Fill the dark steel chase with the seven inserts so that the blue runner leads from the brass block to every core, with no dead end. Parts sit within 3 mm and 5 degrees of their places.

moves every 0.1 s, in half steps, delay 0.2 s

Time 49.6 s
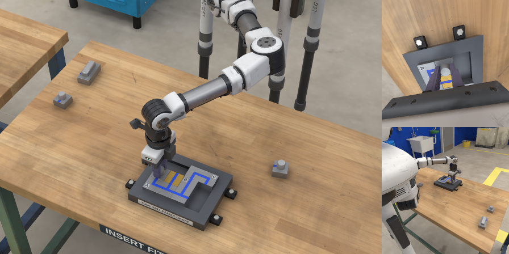C547 R478848538500600500546500589023e553783588

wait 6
R500500500500500500519
hold
hold
hold
hold
hold
R500496500
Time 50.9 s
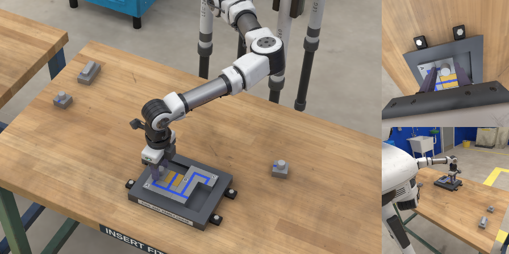C547 R478848538500600500546500589042e553783588

R500484500
R500468502
R498450504
R491444515500504500500
R478460536500514500500
R464482560500524500500
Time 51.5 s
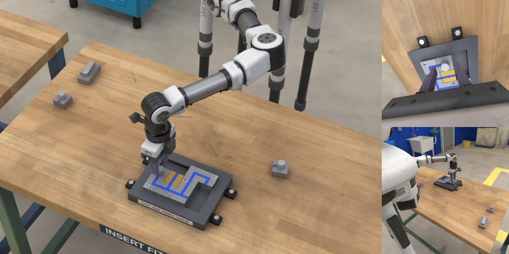C547 R478841539500600500546500589042e553780588

R449496588502534500500
R437498607502542500500
R430500620500546500500
R430500622500546500500
R430500622500546502500
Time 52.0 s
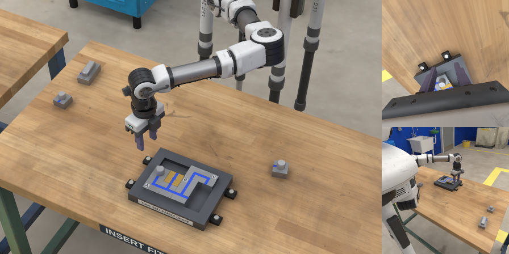C547 R467837559500600500568500573042e553776589

R428500622502546502500
R428500622502546500500
R428500622502546500500
R430500622500546500500
R430500622500546500500
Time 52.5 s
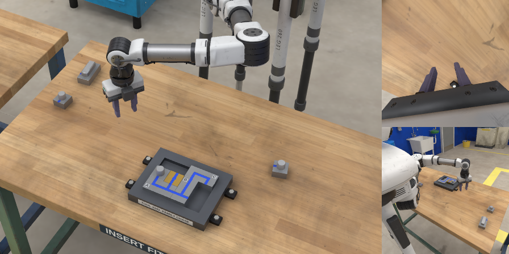C547 R450837590500600500591500541042e542775587

R430500622500546500500
R430500622502546500500
R430500622502546500500
R430500622502546500500
R430500620500544502500
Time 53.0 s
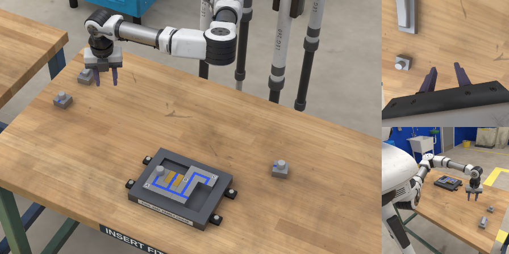C547 R434837621501600500600499502042e520774587

R435504611500542502500
R447514592500536500500
R463524568502526500500
R478528538502514500500
R490526517500506502500
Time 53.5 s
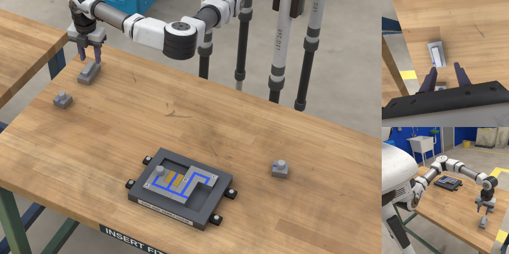C547 R419839648501600499594499467042e493775594

R496518504
R500510500
hold
hold
R500500500
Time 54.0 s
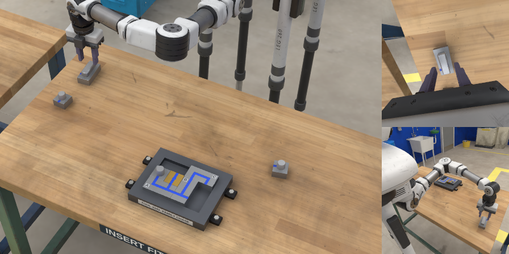C547 R417844652500600500593500462042e487778596

R496510500500498500500
R494522499
R494536499500498500500
R498540498500498500500
R498536500
R500526500
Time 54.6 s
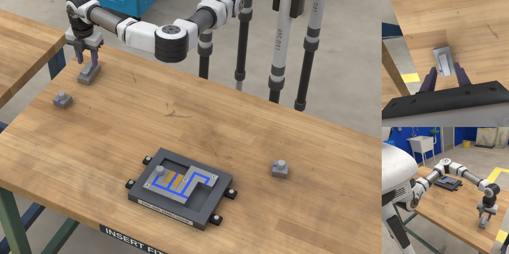C547 R416847652500600500593500464042e486780596

R500514500
hold
hold
R500500500500500500469
hold
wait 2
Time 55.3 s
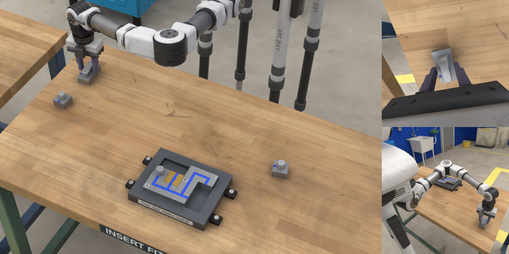C547 R416853652500600500593500464042e486783595

hold
hold
R500496500
R502484498
R505466491500496500500
R517432474500488500500
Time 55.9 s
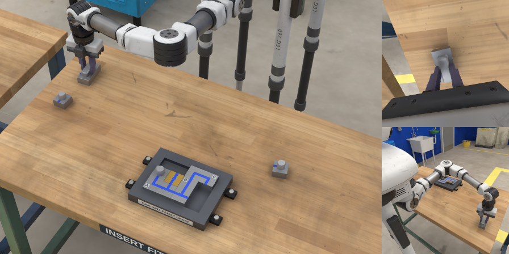C547 R416853652500600500593500464023e486783595

R534408454500480500500
R553398426500472500500
R567408407500462500500
R577438392500456500500
R581468389500454500500
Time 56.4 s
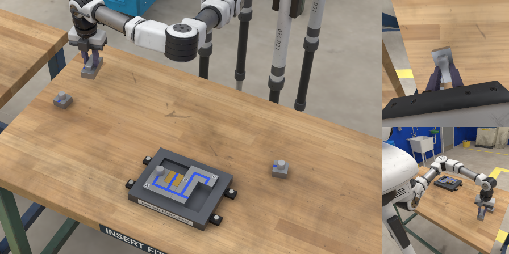C547 R420841645500600500596500473023e496775592

R583486385500454500500
R583492387500456500500
R583494387500456500500
R583494389498454500500
R583494387498454500500
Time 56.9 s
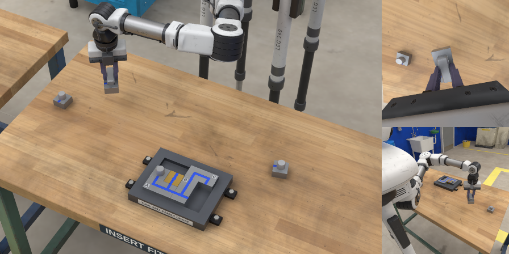C547 R441831615500600500599500514023e527771587

R581494389500454500500
R581494389500456500500
R581494389500456498500
R583494389500454498500
R581494389500454500500
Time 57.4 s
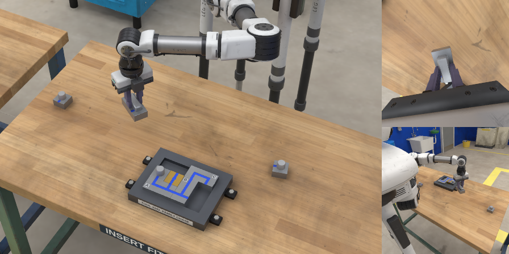C547 R459831589500600501588500548023e551772590

R581492389498456500500
R578494394498458500500
R567496409498462500500
R555502428500470500500
R534520454500480500500
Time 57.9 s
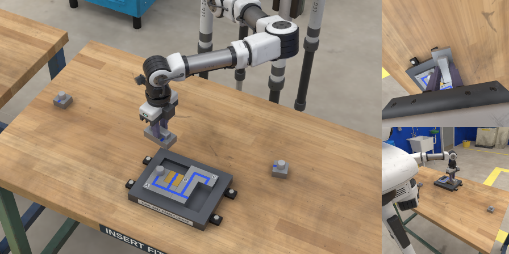C547 R478831560500600500563500578023e563773593

R518536476500490500500
R505536491
R502524498
R500510502
R498502502
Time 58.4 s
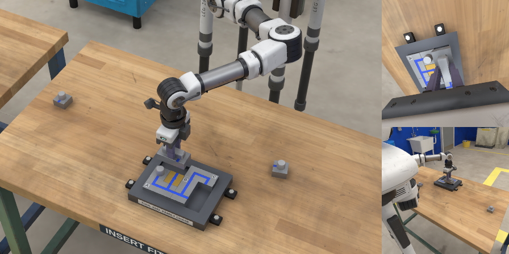C547 R488838546500600500546500589023e565777593

R498496502
hold
R500494502
hold
hold
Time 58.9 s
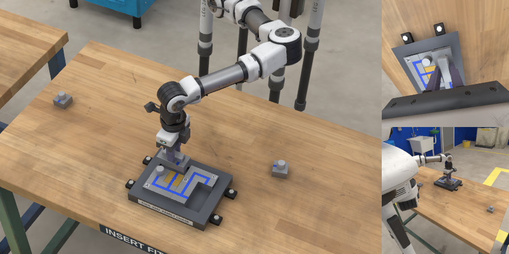C547 R488840546500600500546500589023e565778593

R500496500
R500500502
R502504502
R502504502
R502504500
R502502496
R501502494498498498500
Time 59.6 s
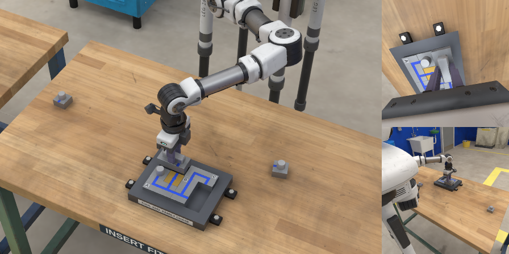C547 R488842546500600500546500589023e566779593

R501502494
R502504498500500500500
R502506498
R500508500
R500508500
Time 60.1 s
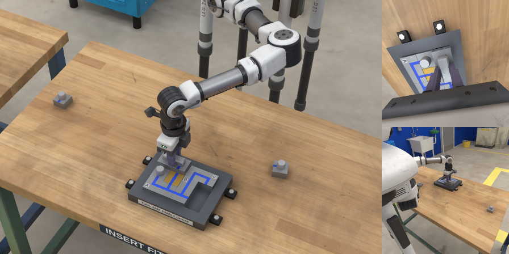C547 R488844545501600500546500589023e565780593

R500508500
R500506500
R500506500
R500504500
hold
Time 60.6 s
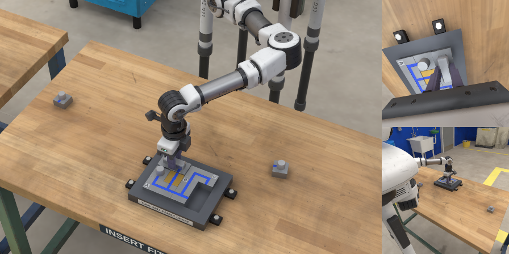C547 R489848545500600500546500589023e565782592

hold
R500494500
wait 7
R500500500500500500510
R500500500500500500509
hold
hold
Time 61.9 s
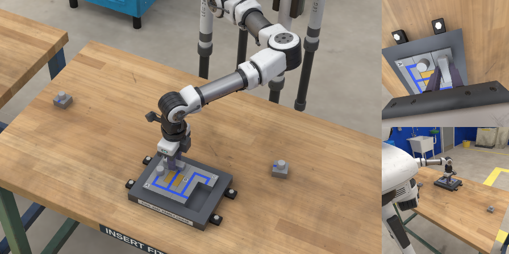C547 R489849545500600500546500589023e566783592

R500496502
R500484502
R498468502
R494450503
R487444509
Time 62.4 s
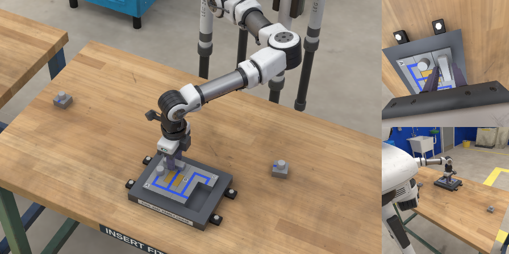C547 R489847545500600500546500589032e565782592

R466460526
R442482546
R416496565
R399500577
R390500584
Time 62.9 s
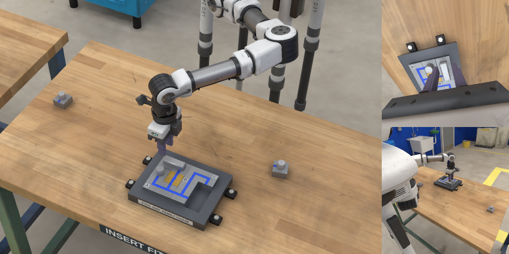C547 R482837551500600500546500589032e562777592

R388500586498502500500
R388500588
R388500588
R388500588
R388500586
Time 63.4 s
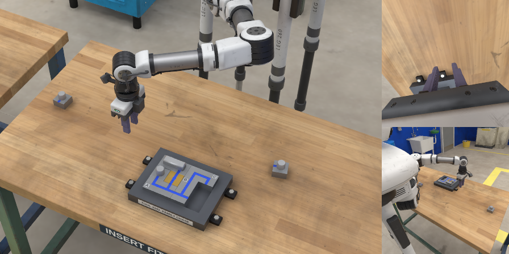C547 R454837574500600499547501588032e545774588

R388500586
R388500586
R386500588
R388500586500502500500
R390502586
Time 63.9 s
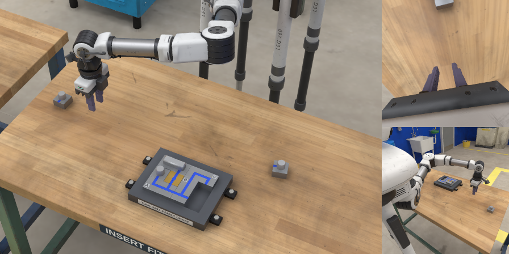C547 R426838597501600500547500588032e519773587

R398506581
R416520567
R439532549
R464536526
R483530512
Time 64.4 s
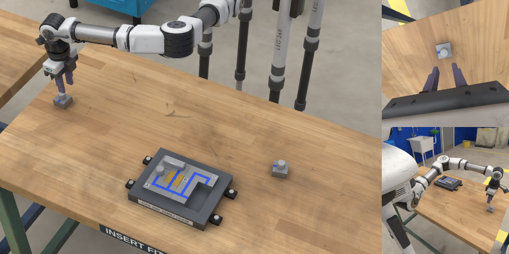C547 R402840617501600500547500588032e491775595

R496518502
R500508500
hold
hold
R500500500500500500512
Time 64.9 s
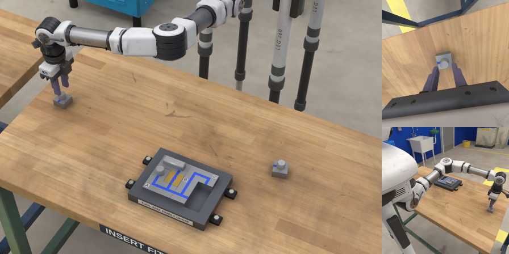C547 R399845619501600500547500588032e485778597

hold
hold
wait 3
R500502500
R498512498500502500500
R498522498500504502500
